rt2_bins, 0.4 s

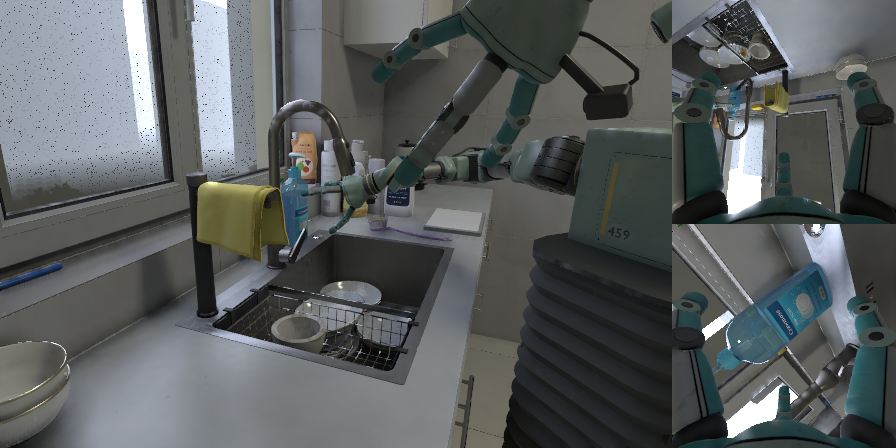R 378 -708 351, 64 -63 -44, 47 77 -43, 142, tips 0 -92 141, 71 41 146, -83 48 139. L 560 37 612, 24 -62 -74, 68 65 -33, 142, tips 0 82 147, 71 -42 147, -71 -41 147. Camera 799 369 635, -38 -88 -28, -92 39 2

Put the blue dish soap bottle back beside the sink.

0 96 159 142 128 128 128 0 128 128 128 128 128 128 128 128 128 128 128 128 128 128 128 0 128 128 128 128 128 128 128 128 128
